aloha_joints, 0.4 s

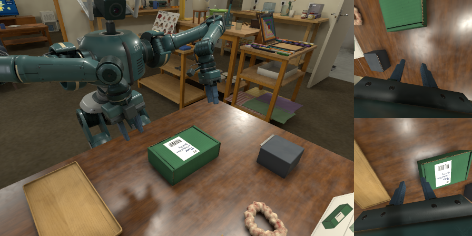R joints 119 49 -109 110 -70 77 59, 439 -177 920, 8 17 -98, 4 99 17, 40. L joints 124 51 -116 120 -90 71 -46, 456 197 911, 36 -3 -93, -86 39 -34, 41. Torso joints 257. Base. Camera 911 -438 1314, -61 58 -54, 68 73 2
[2.166, 0.891, -2.018, 2.097, -1.573, 1.243, -0.795, 0.37, 2.085, 0.860, -1.910, 1.912, -1.214, 1.340, 1.026, 0.36, 0.257, 0.000, 0.000, 0.000]

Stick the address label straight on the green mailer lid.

done
